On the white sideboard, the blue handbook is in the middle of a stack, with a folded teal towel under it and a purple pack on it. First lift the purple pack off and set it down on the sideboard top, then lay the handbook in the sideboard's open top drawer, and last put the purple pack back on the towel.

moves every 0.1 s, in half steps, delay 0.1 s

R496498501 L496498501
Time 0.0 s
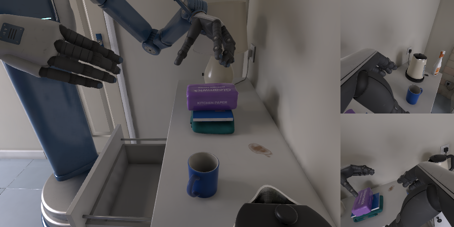C530 R450531381545562564583497445136t521485675i530648677m506649678r482650673l460647646e298547353 L519545417461567436428521566136t521515675i530352677m506351678r482350673l460353646e473558565

R492498488500502500500 L497498503500496500500t500497501i500503501m500504500r500504500l500503501
R483498470500504500500 L496500506498488501500t500496501i500505501m500505500r500505500l500503502
R473498446500506500500 L491504512498480501500t500495501m500505500r500505500
R462498427500510500500 L488508515499474503500t500497501m500502500l500501501
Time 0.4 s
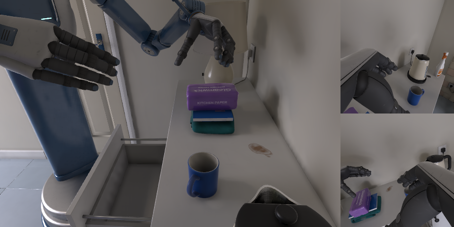C530 R449531376546562563582497443136t521485675i530648677m506649678r482650673l460647646e296547353 L519545418465566434424521561135t522512676i530356678m506355678r482355673l460355647e471559566

R456496411499512498500 L489508517497468503500t500499500m500501500r500501500
R454498404499512498500 L489510518497466503500
R455498401500512500500e454480497 L490512518497464503500
R455500401500512500500e459482497 L489510518497464503500
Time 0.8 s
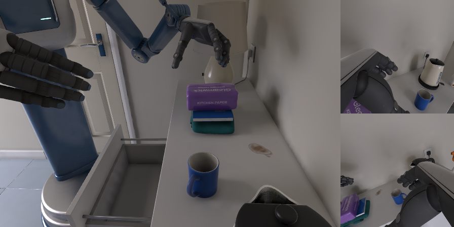C530 R441531360551562560578496437136t521484675i530648677m506649678r482650673l460647646e285542351 L519547421478564427413520544132t522510677i530357678m506357678r482356673l460357648e457568565

R458500411500512500500e465482497 L489512518499464503500
R462498420500512500500 L491510518499464503500
R469496437500510500500 L491512516498464505500
R477498453500506500500 L489514517498464505500
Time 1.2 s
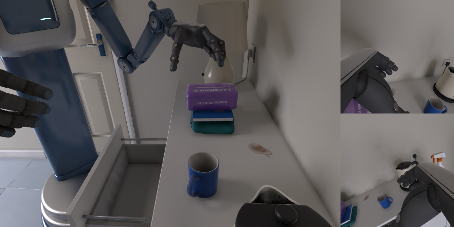C530 R433531340556561555572496431136t521484675i530648677m506649678r482650673l460647646e276538351 L518549424497562422404519518132t522510676i530357678m506357678r482356673l460357648e437580556

R486500471 L489514517497464503500e415528439
L491512516499464503500e433518453
R501498502498502501500 L493512517499464504500e448512461
L493510517498464505500e455510461
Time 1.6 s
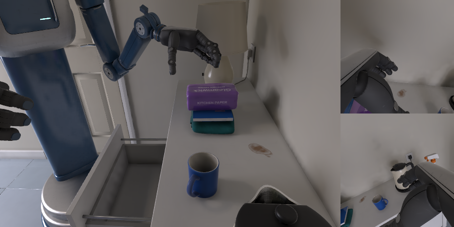C530 R430531332558561554570497429136t521484675i530648677m506649678r482650673l460647646e273536350 L517552428517560422402516491132t522510676i530357678m506357678r482356673l460357648e418586544

L493512515497464503500e457508462
L492512513497462503500e463506462
L492512513497462503500e471506459
L492510513498464505500e479504459
